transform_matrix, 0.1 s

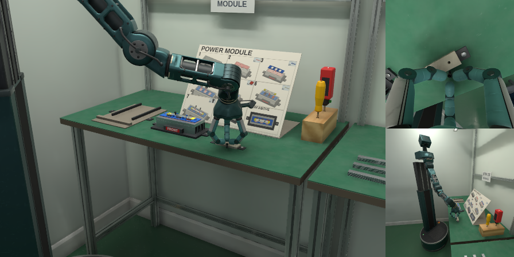R 541 -55 817, -1 0 -100, -30 -95 0, 14, tips 0 -15 137, 13 8 136, -14 8 136. Base. Camera 159 -1182 1303, 22 91 -34, 97 -24 -1
matrix: 0.954 -0.299 -0.007 0.541 -0.299 -0.954 0.003 -0.055 -0.007 0.000 -1.000 0.817; gripper: 0.014; thumb: 0.000 -0.015 0.137; index: 0.013 0.008 0.136; middle: -0.014 0.008 0.136
base: 0.000 0.000 0.000

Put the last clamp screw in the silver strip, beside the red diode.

matrix: 0.954 -0.299 -0.006 0.541 -0.299 -0.954 0.003 -0.055 -0.006 -0.001 -1.000 0.813; gripper: 0.015; index: 0.013 0.007 0.136
